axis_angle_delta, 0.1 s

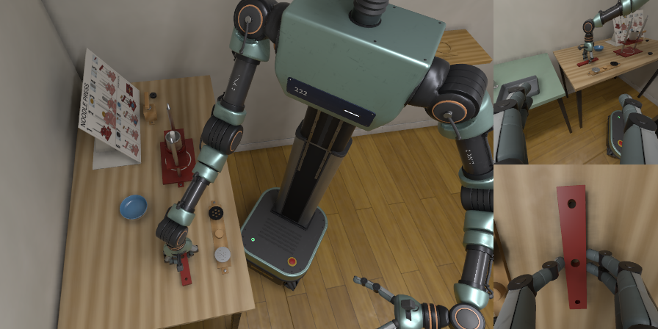R 522 -235 17, 0 1 -100, 71 -71 -1, 29, tips 0 -24 146, 12 22 147, -12 22 147. L 445 302 254, 29 -86 -41, -96 -27 -11, 126, tips 0 75 145, 12 -74 147, -12 -74 147. Base. Camera 735 79 1152, -49 -23 -84, -49 87 5

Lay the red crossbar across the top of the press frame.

right position: 0.0 0.0 0.2; gripper: 1.2; thumb: 0.0 1.8 -0.6; index: 0.0 -1.2 -0.3; middle: 0.0 -1.0 -0.3
left position: 0.0 0.0 0.0; rotation: 0.98 -0.18 0.05 0.1
base: 0.0 0.0 0.0
